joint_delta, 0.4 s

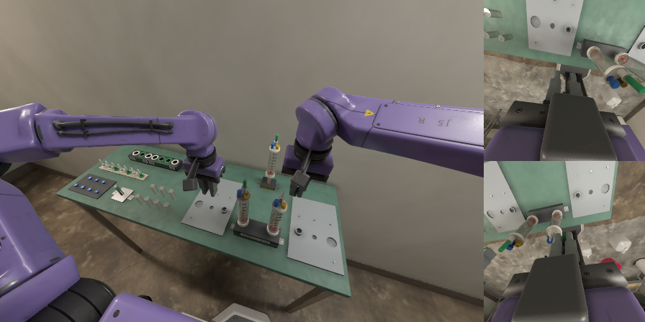R joints 138 26 67 104 101 100 -141, 416 -51 303, 0 -1 -100, -6 -100 1, 9. L joints 151 49 47 124 -27 -95 82, 393 190 251, 0 0 -100, -4 -100 0, 17. Torso joints 781. Base. Camera 130 21 644, 71 19 -68, 25 -97 0

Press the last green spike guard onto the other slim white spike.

R494451524453514512503491 L501500500500500500501500 B500500500
